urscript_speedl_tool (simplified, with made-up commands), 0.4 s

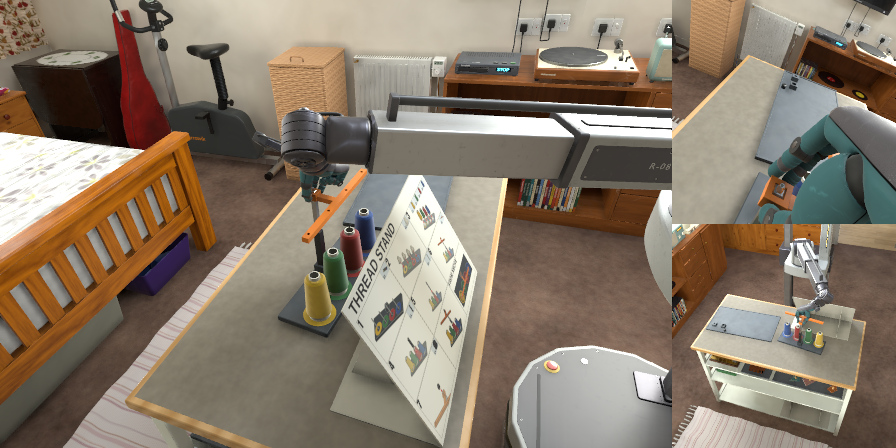R -81 465 755, -25 95 18, 47 -5 88, 22, tips 15 29 122, 24 65 123, 7 65 123, -8 29 64, -18 31 56. Base. Camera 703, -5 59 81, 100 8 0

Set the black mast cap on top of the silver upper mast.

speedl(in_tool([0.000, 0.000, 0.000, 0.00, 0.00, 0.00]), a=5)
rq_move(170)
set_thumb([0.000, -0.006, 0.000])
set_index([0.000, 0.007, 0.000])
set_middle([0.000, 0.011, 0.000])
set_ring([-0.002, 0.004, 0.023])
set_little([0.001, -0.001, 0.024])
set_base([0.000, 0.000, 0.000])
